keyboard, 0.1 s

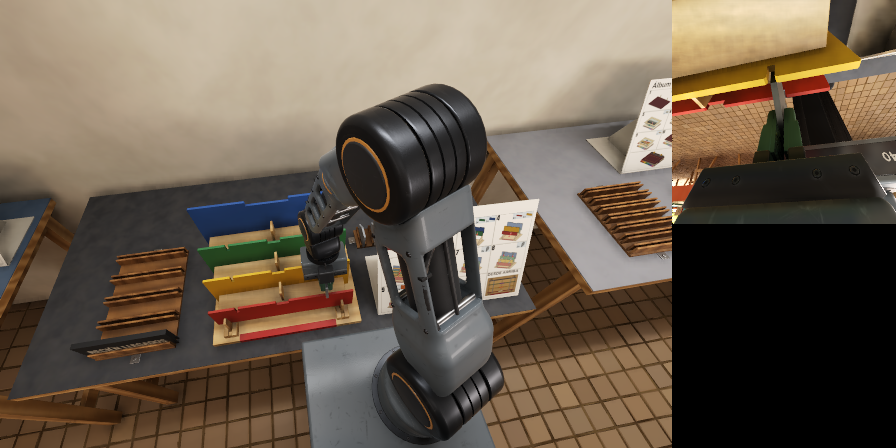R -24 657 305, 3 98 -19, 99 0 16, 6. Base. Camera 848, 0 81 58, 100 0 0

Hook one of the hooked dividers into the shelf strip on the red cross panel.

> f3 x5
